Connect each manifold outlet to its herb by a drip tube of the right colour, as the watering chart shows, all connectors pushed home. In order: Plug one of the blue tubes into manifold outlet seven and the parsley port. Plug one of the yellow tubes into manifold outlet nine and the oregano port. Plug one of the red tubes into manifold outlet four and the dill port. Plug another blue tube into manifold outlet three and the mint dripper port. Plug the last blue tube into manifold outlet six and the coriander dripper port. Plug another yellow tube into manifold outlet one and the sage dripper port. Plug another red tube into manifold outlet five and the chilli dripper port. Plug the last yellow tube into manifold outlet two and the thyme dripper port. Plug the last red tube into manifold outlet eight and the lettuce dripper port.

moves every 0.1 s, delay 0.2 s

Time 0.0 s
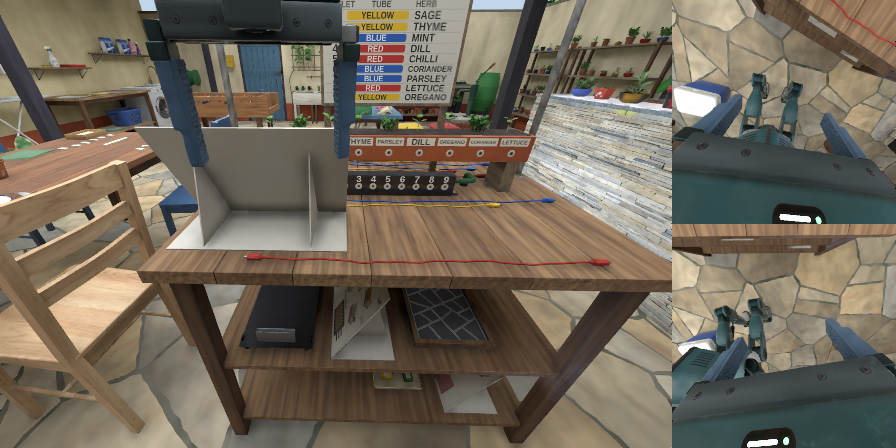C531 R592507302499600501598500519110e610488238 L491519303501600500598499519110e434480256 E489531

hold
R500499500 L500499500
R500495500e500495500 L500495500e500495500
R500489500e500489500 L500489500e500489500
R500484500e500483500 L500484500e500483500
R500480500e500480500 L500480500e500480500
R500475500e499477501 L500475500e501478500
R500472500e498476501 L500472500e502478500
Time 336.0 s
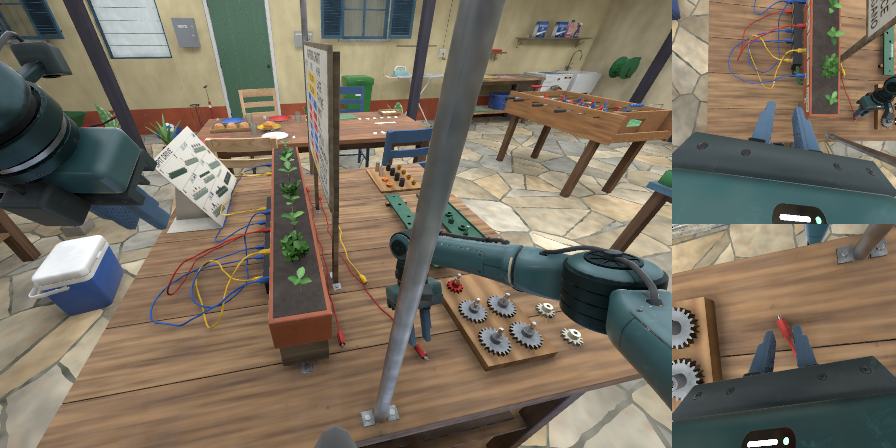C536 R550639327515586452404500471025e587565299 L448547311500586551600500500025e380518259 E500535

R501501498500493500500
hold
R500500500
hold
hold
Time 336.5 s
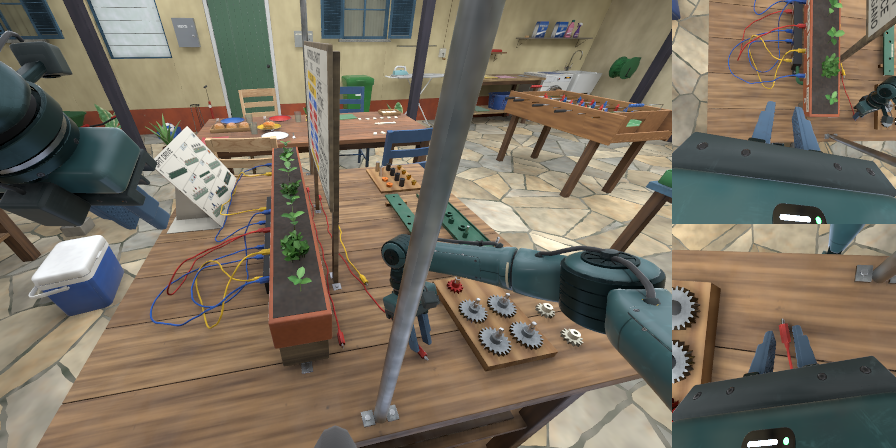C536 R551640325524586456412500453025e587565300 L448547311500586551600500500025e380518259 E500535

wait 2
R500503500500501500500
R501506499
R501509499
R501510500
R500509500
R499507500
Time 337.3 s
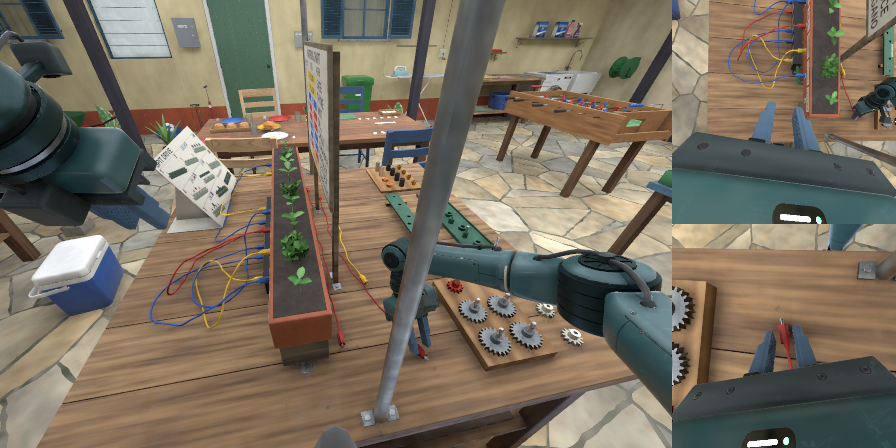C536 R551642325523586455411500454025e586566299 L448547311500586551600500500025e380518259 E500535

hold
hold
R500500500
R500500500500500500475
hold
hold
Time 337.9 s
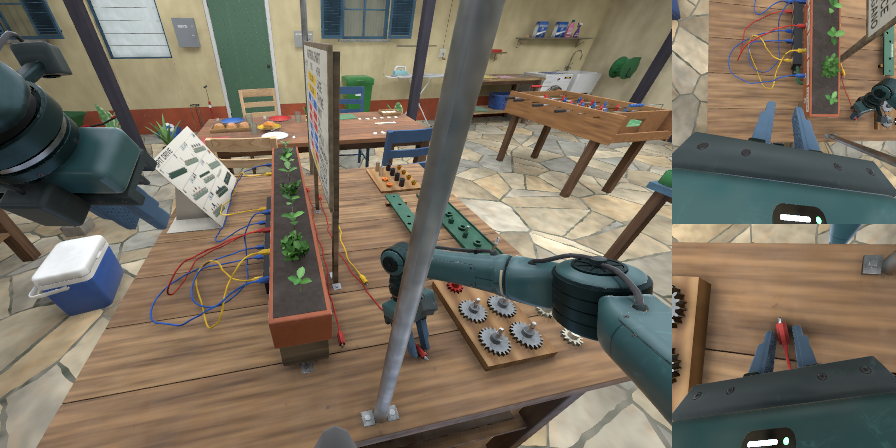C536 R551645325523586455411500453025e585568299 L448547311500586551600500500025e380518259 E500535

hold
hold
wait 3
R500495501
R500489502
R500480504e503488503
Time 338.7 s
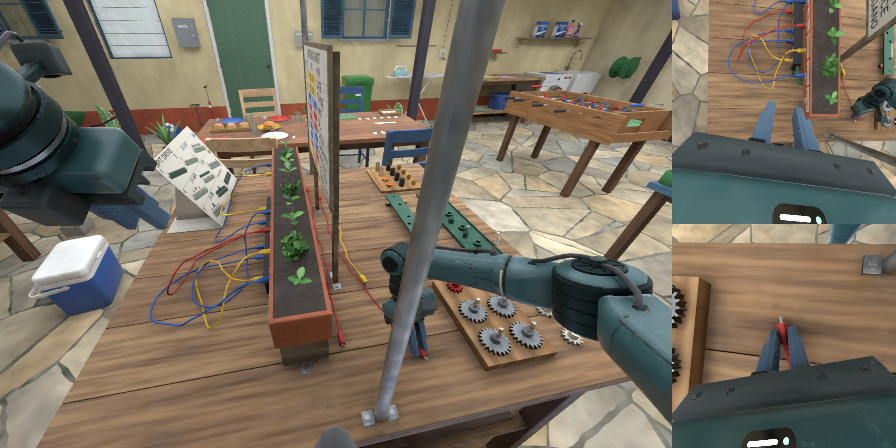C536 R551645325523586455411500453013e585568299 L448547311500586551600500500025e380518259 E500535

R500473505500502500500e505483503
R500465507500507500500e508480502
R499460508500514500500
R497457509500522500500
R496456509500529500500
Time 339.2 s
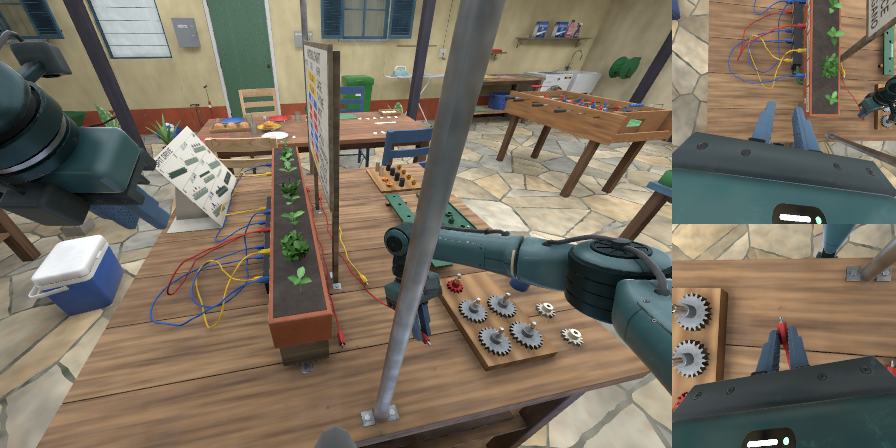C536 R551631328520587454409500459013e588561300 L448547311500586551600500500025e380518259 E500535

R496456510500535500500
R496456511500538500500e516483496
R495457511499538500500e518483492
R495456512500539500500e518483493
R495455512500539501500e520484491
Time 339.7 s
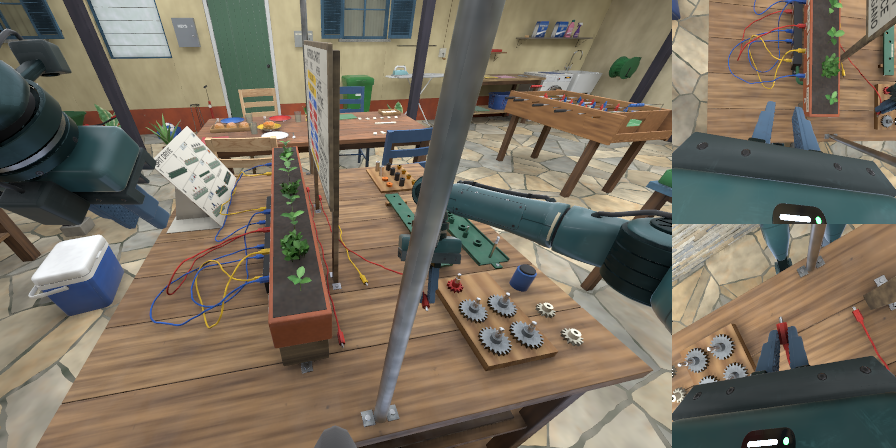C536 R549608333492587451401500516013e595553299 L448546311500586551600500500025e380518259 E500535

R496454513499538502500e522483487
R496452513498538503500
R496450514498538504500
R496448515498538505500
R496447515498538507500e519481484
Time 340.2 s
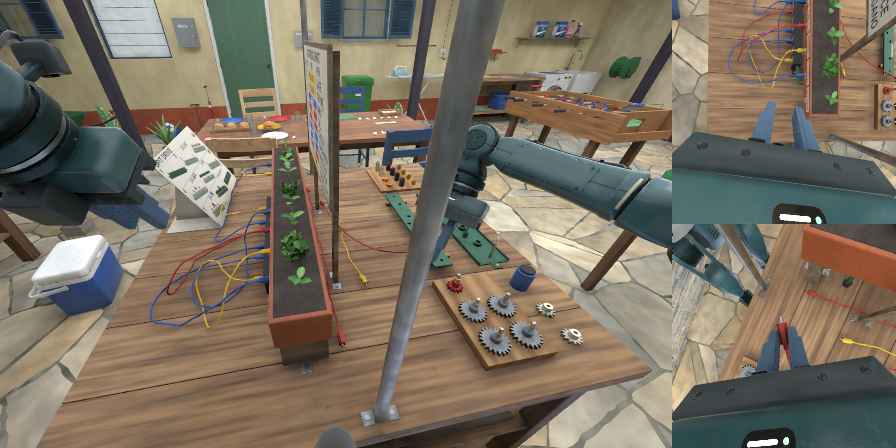C536 R546584339459585467434498575013e605544293 L448547311500586551600500500025e380518259 E500535

R496446515498538507500
R498446516498538507500
R498445516498537508500
R499444516500537509500
R500440514503535510500e512481483
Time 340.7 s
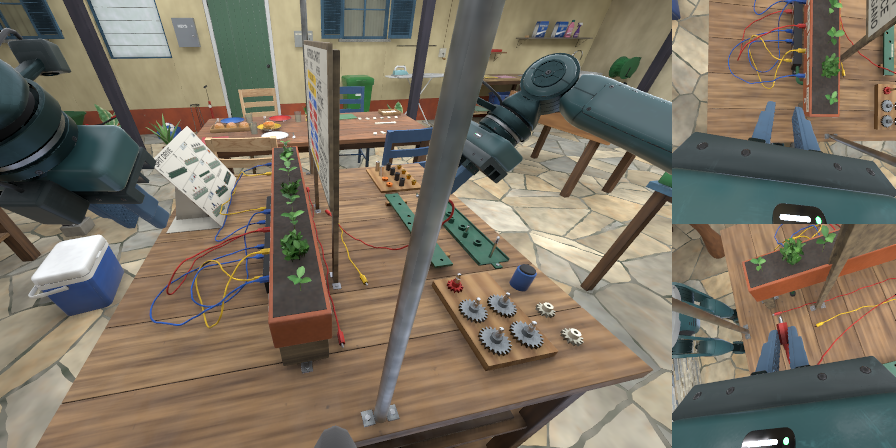C536 R545555347437578500496497600013e614535285 L448546311500586551600500500025e380518259 E500535

R500437513505532512500e510479483
R500434512508530514500e510480481
R501432511511529515500e508481482
R502430510513528515500e504480485
R503429509513527515500e500478488
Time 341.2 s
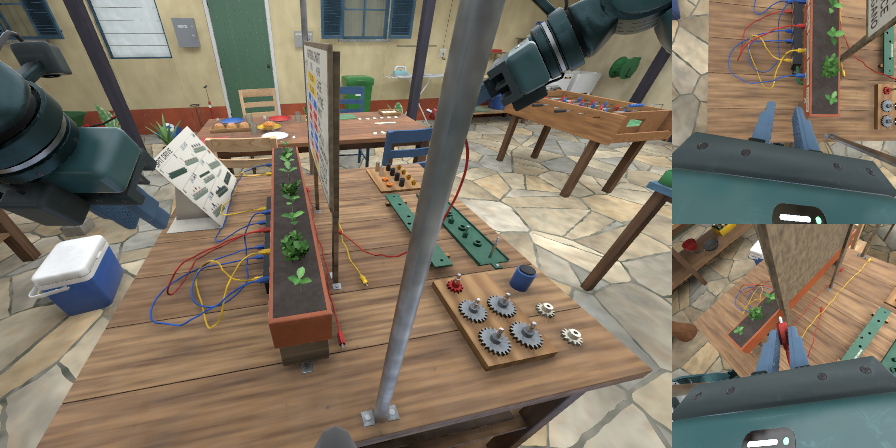C536 R545523354435561545554495584013e620525277 L448547311500586551600500500025e380518259 E500535

R503430508513526514500
R503434507513525514500
R503443506512521512500
R503451504511516510500e490479497
R503460503509512507500
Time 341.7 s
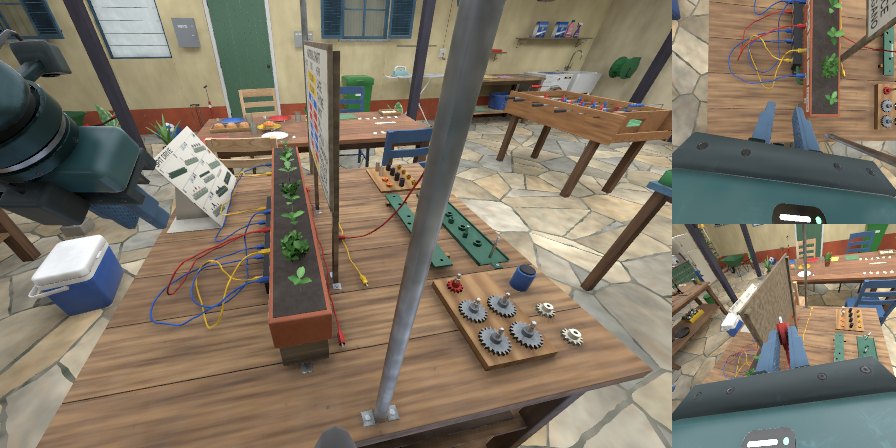C536 R546488358453531583587497550013e619514271 L448547311500586551600500500025e380518259 E500535

R502468502508508505500
R501473501508506503500
R501474501508505503500
R501474501508505503500
R501474501508504503500
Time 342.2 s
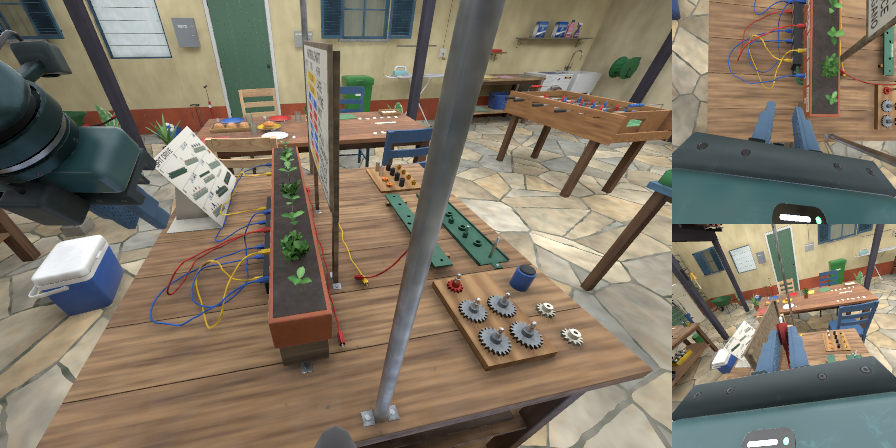C536 R547469359466513593594500534013e615506270 L448547311500586551600500500025e380518259 E500535

R501472501508504502500
R502469500510504503500e493490499
R501460500513504504500e492489499
R501452500515503504500e490490502
R500449500516501504500e487491504
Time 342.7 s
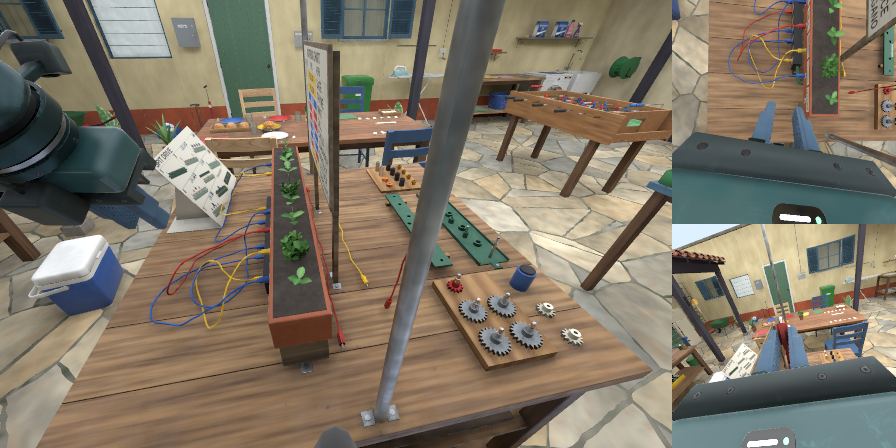C536 R548454359473496596596500527013e611502271 L448547311500586551600500500025e380518259 E500535

R501452499515500504500e488492504
R501462499512500504500
R500474499509500503500
R500488500
hold
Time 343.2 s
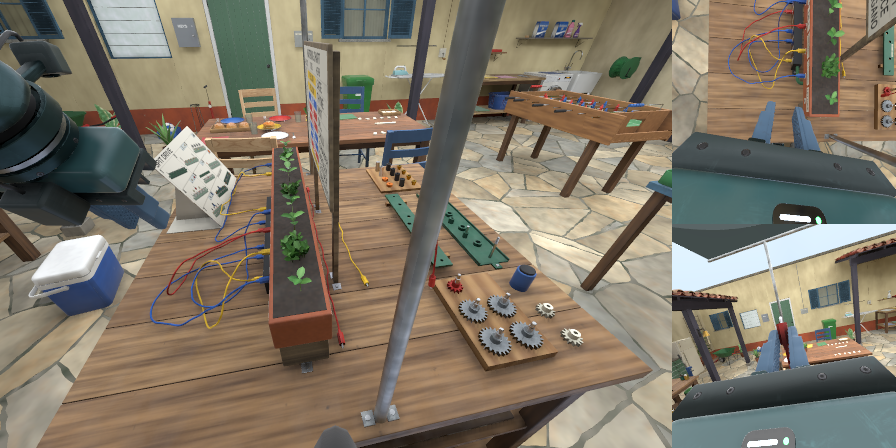C536 R548431359476471593597501525013e605497273 L448547311500586551600500500025e380518259 E500535

hold
hold
hold
hold
B496502495
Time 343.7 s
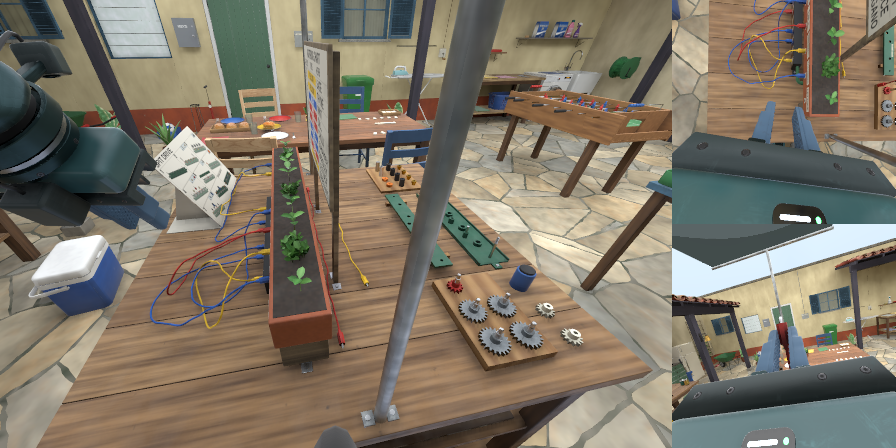C536 R548429359476469592597501525013e604497273 L448547311500586551600500500025e380518259 E500535

B490507487
B483512478
B476518469
B469522460
B463527452
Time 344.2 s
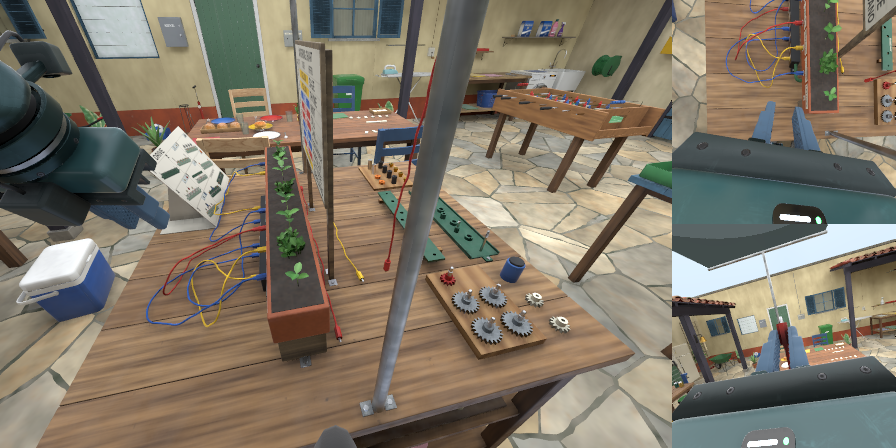C536 R548429359476469592597501525013e605497275 L448547311500586551600500500025e380518259 E500535

B458531446
B454535440
B451538435
B448540430
B446542428
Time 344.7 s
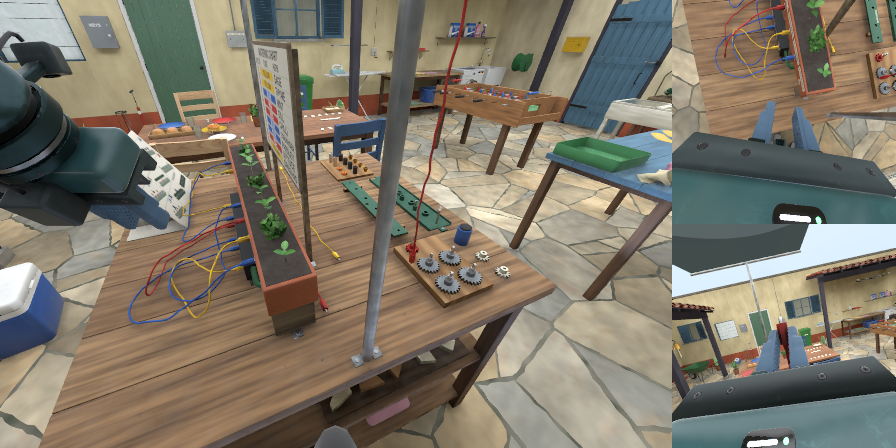C536 R548429359476469592597501525013e605497278 L448547311500586551600500500025e381518259 E500535

B445543426
B445543426
B446542427
B447540430
B450538433
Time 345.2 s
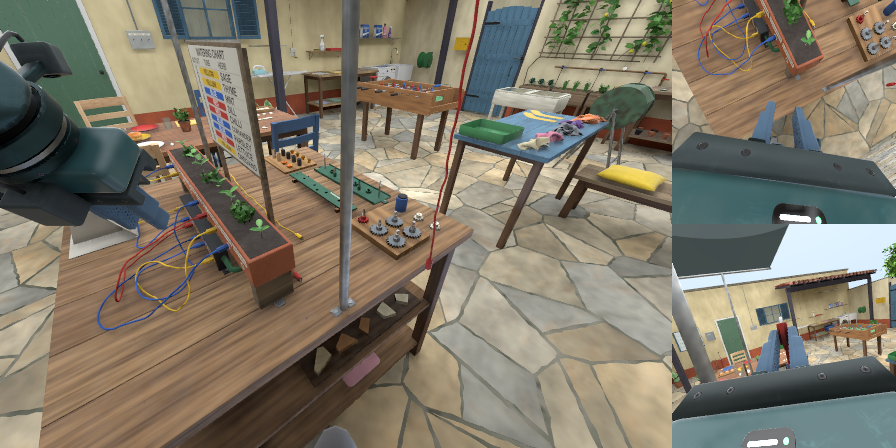C536 R548429359476469592597500525013e605497279 L448547311500586551600500500025e381518259 E500535

B453536438
B457533443
B462529450
B468524457
B473519466
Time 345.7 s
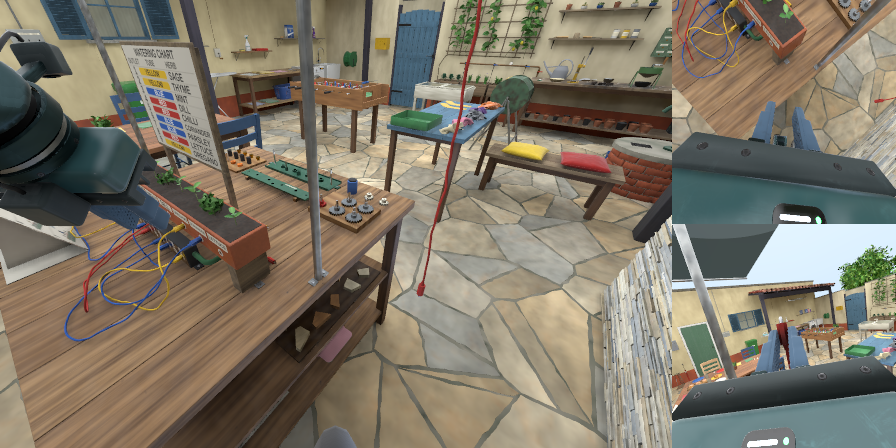C536 R548429359476469592597500525013e605497278 L448547311500586551600500500025e381518259 E500535

B480513474
B487509483
hold
hold
hold
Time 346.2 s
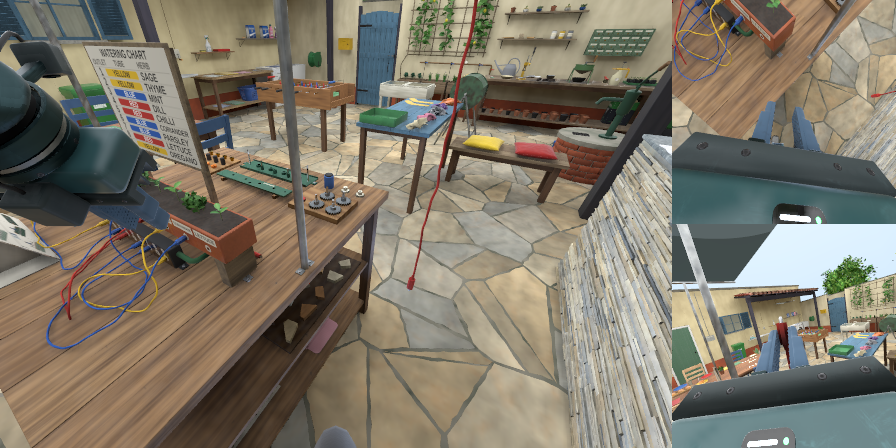C536 R548429359476469592597500525013e605497274 L448547311500586551600500500025e380518259 E500535

hold
hold
hold
hold
hold
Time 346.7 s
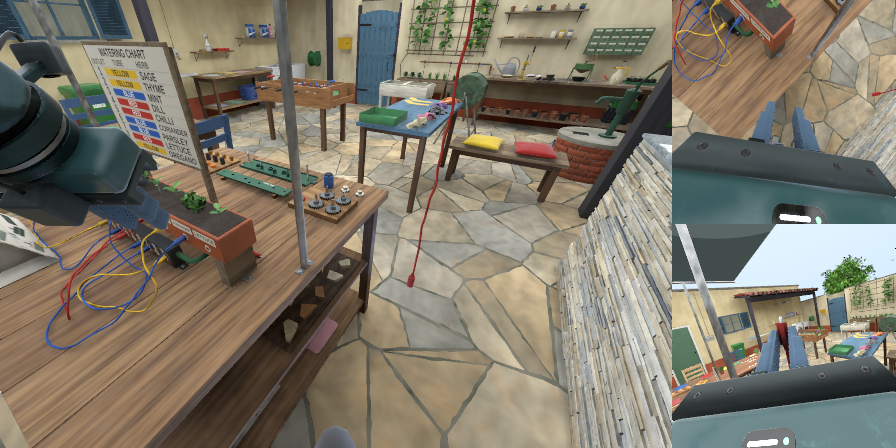C536 R548429359476469592597500525013e604497274 L448547311500586551600500500025e380518259 E500535

hold
hold
hold
hold
L504504502498498499515
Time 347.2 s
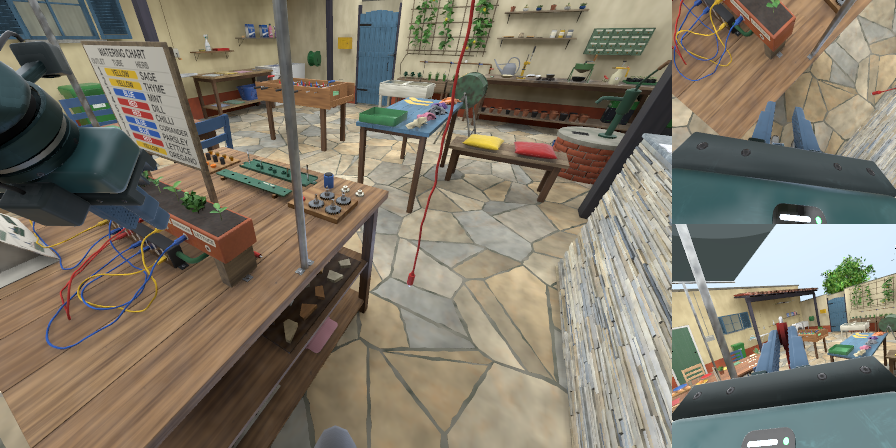C536 R548429359476469592597501525013e604497273 L448547311500586551600500500025e380518259 E500535

L508510504495494498500
L515519508490490496500
L521526512487486494500
L527532515483482492500
L531536517481479491500
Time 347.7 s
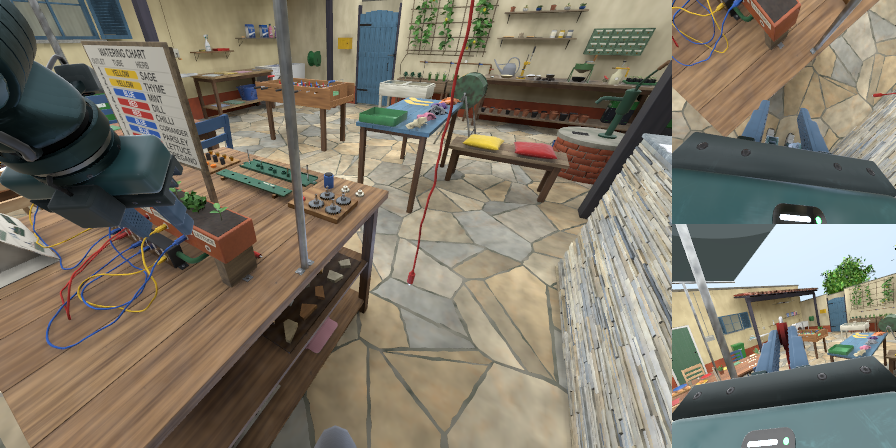C536 R548429359476469592597501525013e604497273 L453552313499591542599497511040e383516264 E500535

L533538517480478490500e532502538
L534538517480478491500
L534537517480478491500
L535537517481478490500
L536536518482478488500
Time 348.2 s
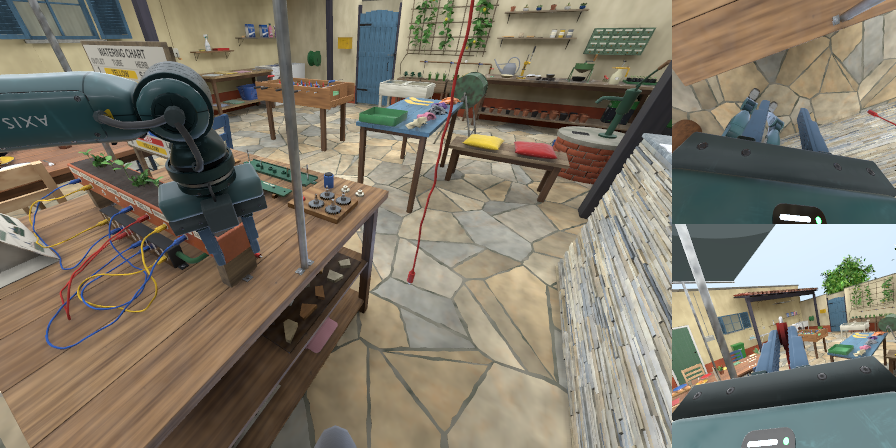C536 R548429359476469592597501525013e604497273 L469571322504600508587493549040e398517283 E500535

L537534518483478487500
L540533519486478484500
L542531520489478482500e515529514
L544529521492478480500
L545527522494478479500
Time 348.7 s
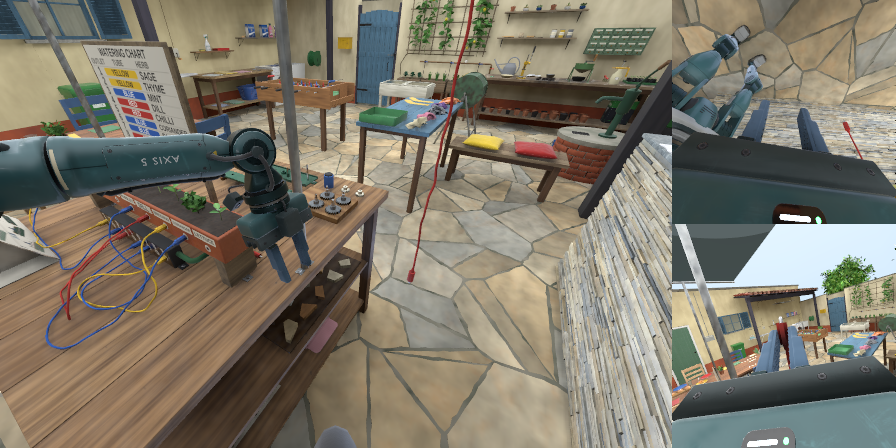C536 R548429359476469592597501525013e604497273 L489589331529594483559496581040e411530297 E500535

L546526522495478478500
L545526523495477477500
L544525524495477477500
L542524524495478478500
L538521522496480480500
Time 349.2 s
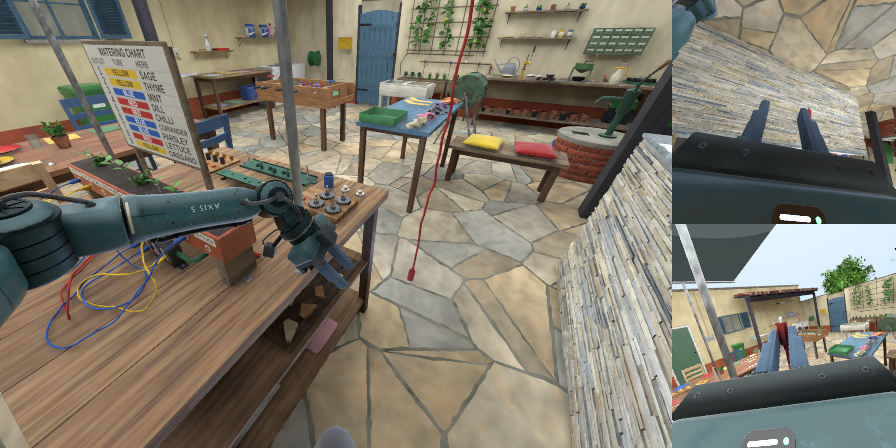C536 R548429359476469592597501525013e604497273 L512603343566574491520493598040e418548302 E500535

L533518519497482483500
L523513514498487487500
L515507509499492492500
L507502506500496496500
hold
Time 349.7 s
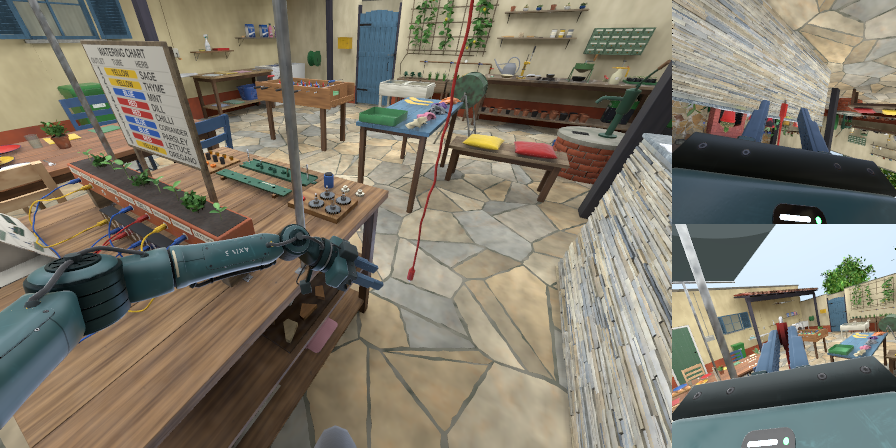C536 R548429359476469592597501525013e604497273 L529613352585552509489500599040e426567301 E500535

hold
hold
hold
L504500501
L510500501
L518500502
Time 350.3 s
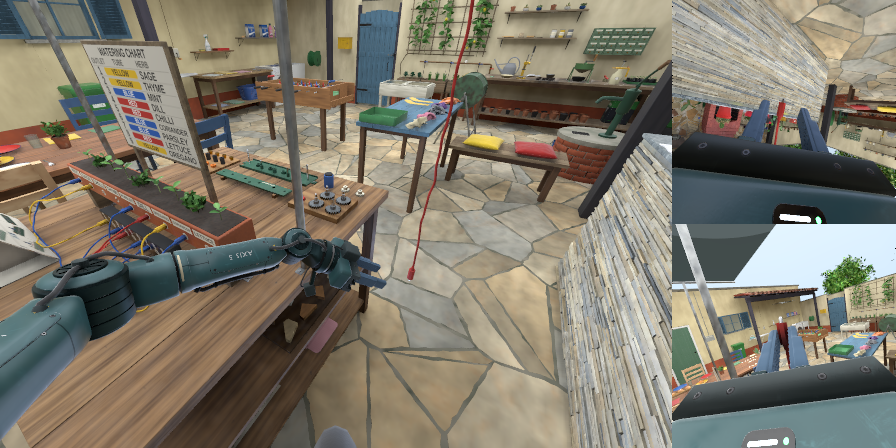C536 R548429359476469592597501525013e604497273 L530613353586550511487500599040e427569300 E500535

L522500503
L524500504501500500500
L524500504
L524500504
L523500503500499499500
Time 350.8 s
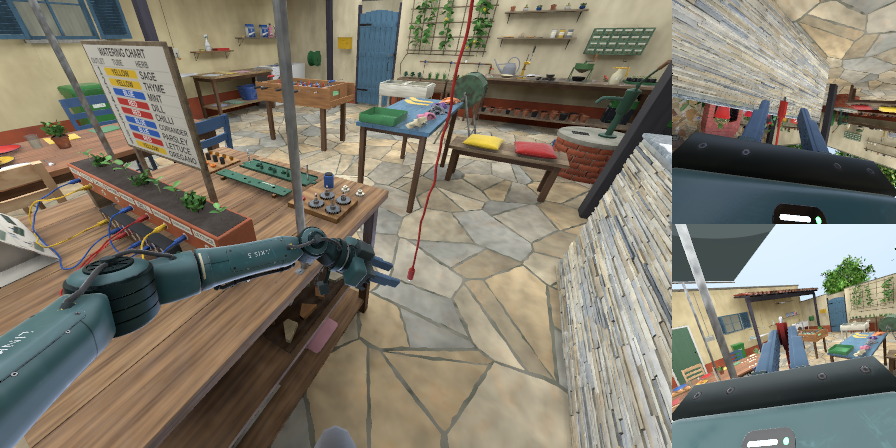C536 R548429359476469592597501525013e604497273 L539613354586550511487500599040e435569302 E500535

L519500503
L513500502
L507500501501500500500
hold
L500500500
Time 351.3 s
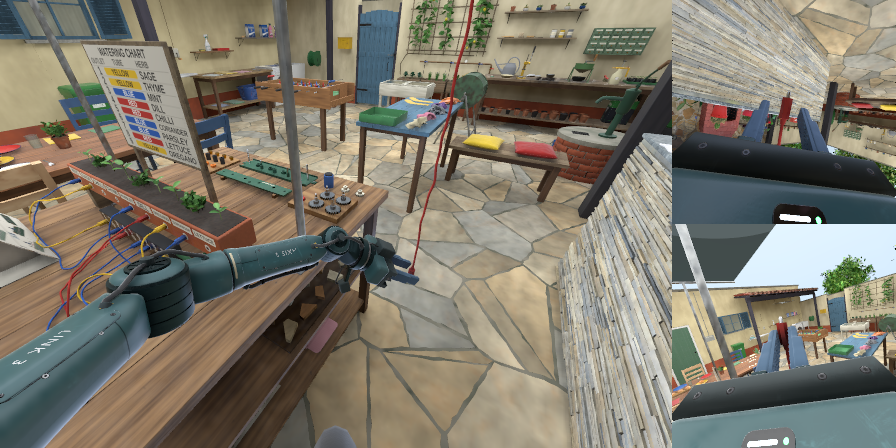C536 R548429359476469592597501525013e604497273 L550613356586549512487500599040e446570303 E500535

hold
L500500500500500500460
hold
L500500500
hold
hold
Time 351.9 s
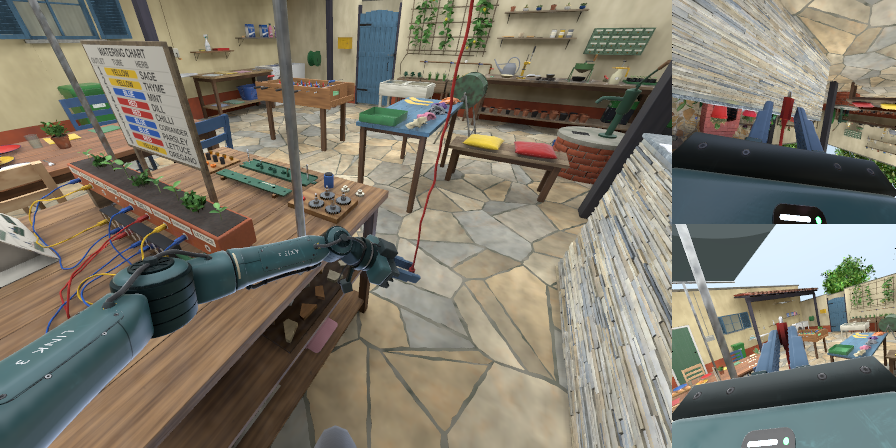C536 R548429359476469592597501525013e604497273 L550613356586549512487499599026e446570303 E500535

hold
hold
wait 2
R501505498498500500500 L494496498501502502500e494490503
R503511496496501499500 L488491496503504504500
R505520493493501499500 L478482493506507507500
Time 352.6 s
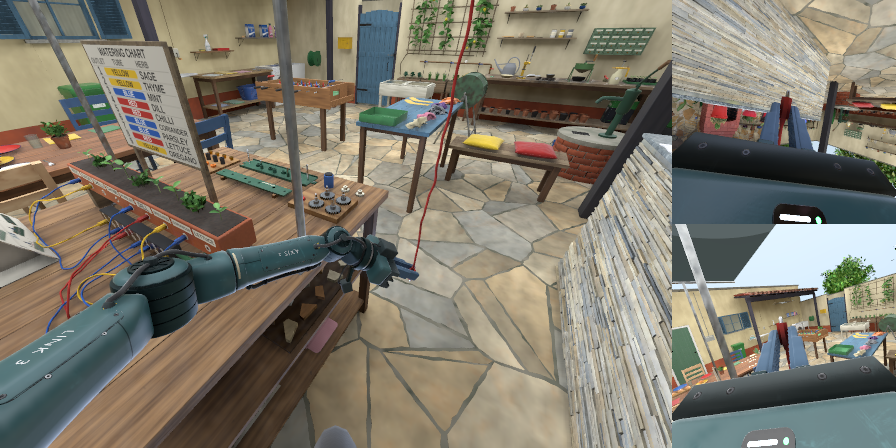C536 R548429359476469592597501525013e604497273 L550613356586549512487499599013e446570303 E500535

R507529490490501499500 L470476488508510510500
R509537487487502498500 L460469485511513513500
R511542485485503498500e517506486 L454465482512515515500
R511544484484503498500e517506485 L451463482513515515500
R511544484483502498500e516508487 L451462482513515516500
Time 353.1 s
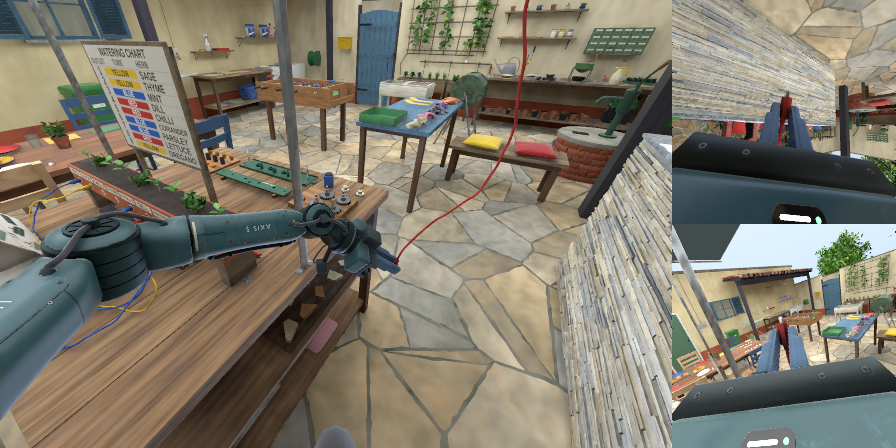C536 R552443354478485596597502522013e610500270 L535602350578562507505483599013e434556305 E500535

R511544484483502498500e514508488 L451462482513516516500
R512545484484502497500e513508489 L451462483513516516500
R511545483484502497500e512508489 L451462483512516516500
R511545483483503498500 L451462483513516516500
R512545483483503498500 L450463483513516516500
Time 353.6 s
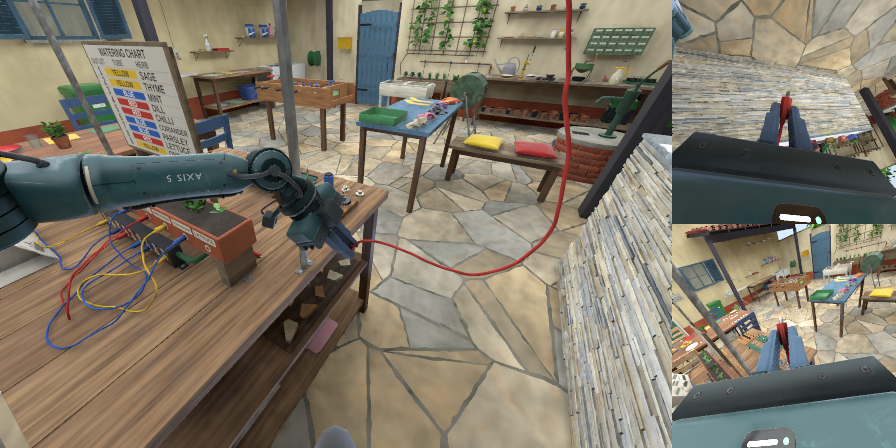C536 R558467346482514597598504517013e619504263 L510583341560580505537466587013e415534300 E500535

R512545482483503498500 L448464483513516517500
R512547481483502498500 L446466483514517518500
R513549480482502497500e510510490 L446468483514518518500e474480471
R513550479481503497500e510510490 L444470483514518518500e474484468
R513550478481503497500e509511491 L443471483515518518500e473489466
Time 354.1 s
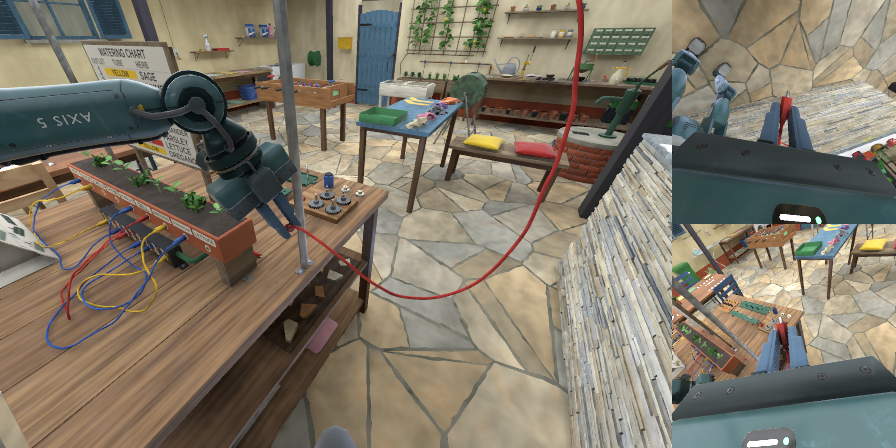C536 R564491336487543590599505512013e624510258 L483564332537592513569463562013e401521288 E500535

R513551478481503498500e509513493 L443472482515518519500e473495465
R513550479481503498500e509513493 L443472482515518519500e473499464
R514550478481503497500e508513494 L443471483515518519500e474504462
R513549478482503497500e507514494 L444471484515517518500e475509461
R511544480484503498500e506513495 L449473485513516517500
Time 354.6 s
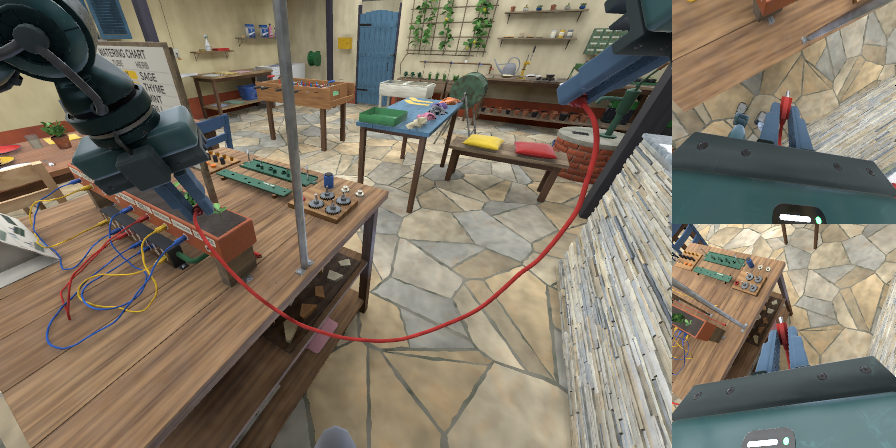C536 R571518325494570571600503505013e629516254 L454550323514594531593477527013e386517270 E500535

R510537483486502498500e505510495 L457477487511513515500
R508527488489501499500 L469483491508510511500
R505518492493501499500 L480489494505507507500
R502509496 L490494497
L496498499501501501500
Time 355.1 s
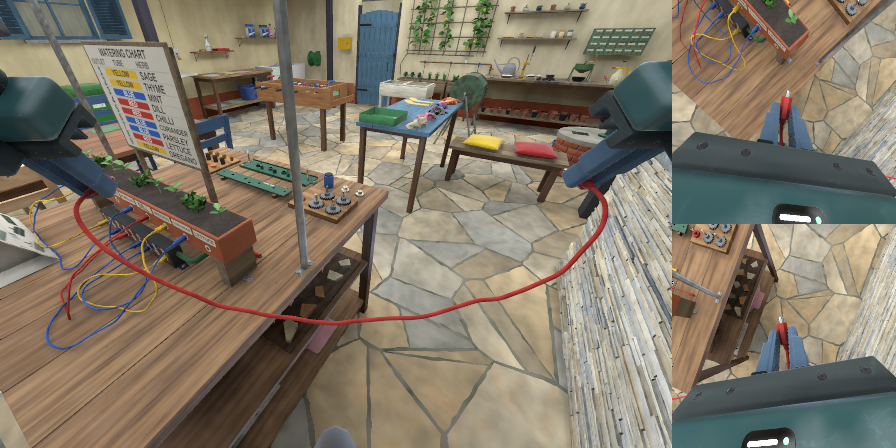C536 R576537316499586551600501501013e633522251 L433539316501587548600498502013e376522253 E500535

R500500500499500500500
hold
hold
hold
hold
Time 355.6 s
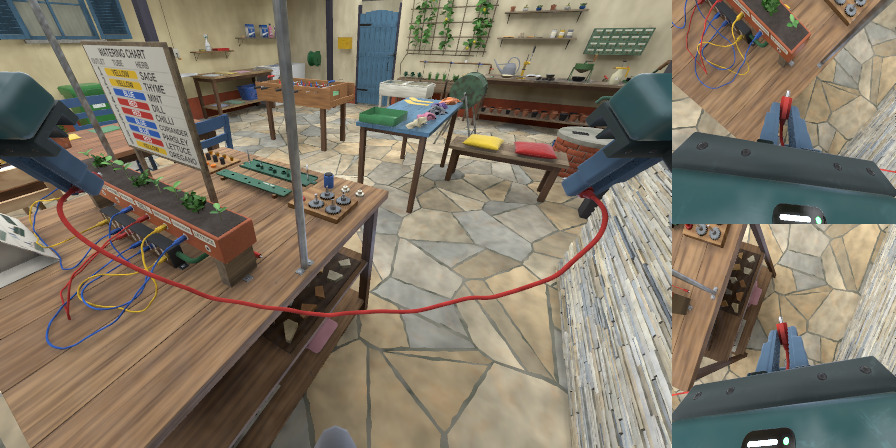C536 R576538316500587550600500501013e633523251 L431538316500587550600500500013e375523251 E500535

hold
B499502500
B496506499
L500500500 B492511499
R499499499 B488515499
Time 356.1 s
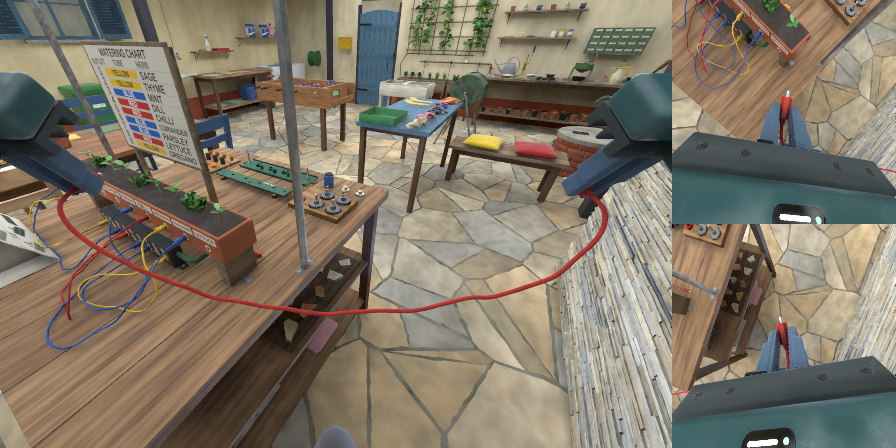C536 R576538316500587550600500501013e633523251 L431538316500587550600500500013e375523251 E500535

B485519498
B483523497
B480527497
B478531497
B476534497
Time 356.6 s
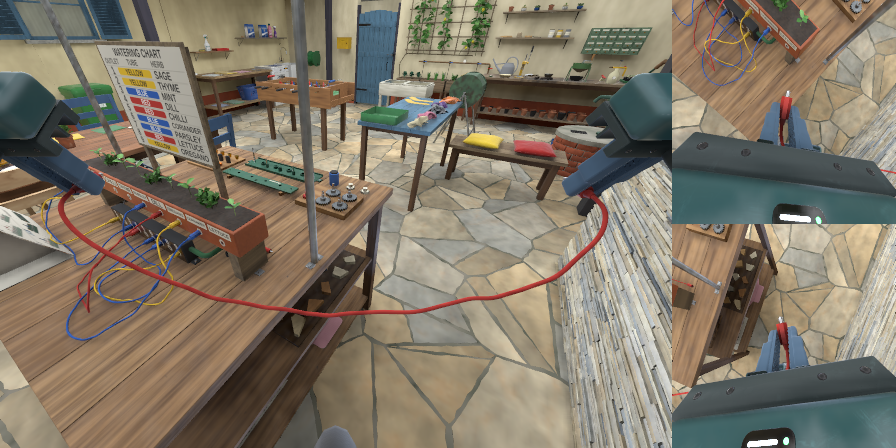C536 R576538316500587550600500501013e634523252 L431538316500587550600500500013e376523252 E500535

B474536496
B472537496
B471538496
B471539496
B471540496
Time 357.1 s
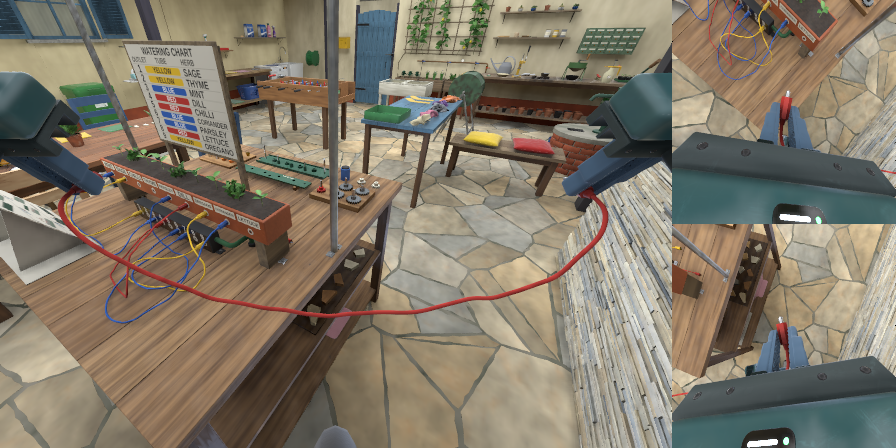C536 R576538316500587550600500501013e635523252 L431538316500587550600500500013e377523252 E500535

B471539496
B472538496
B473537496
B475535496
B477532497
